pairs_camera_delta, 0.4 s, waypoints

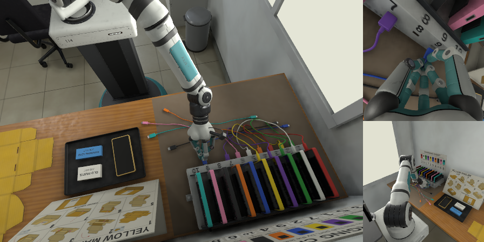R 84 138 759, 8 91 41, -99 1 16, 0, tips 0 -8 148, 25 -8 141, 7 2 150, -2 6 150, -7 -2 151. Base. Camera 1599, -2 -39 -92

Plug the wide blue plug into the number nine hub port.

position x=+2 y=+1 z=-7 rotation rx=-7.7 ry=+2.0 rz=-0.5 thumb thumb_x=+0 thumb_y=+2 thumb_z=-1 index index_x=+8 index_y=-3 index_z=+6 middle middle_x=-5 middle_y=+0 middle_z=-1 ring ring_x=+0 ring_y=-4 ring_z=-1 little little_x=+5 little_y=+1 little_z=-2 | base forward=+0 left=+0 turn_left=+0.0
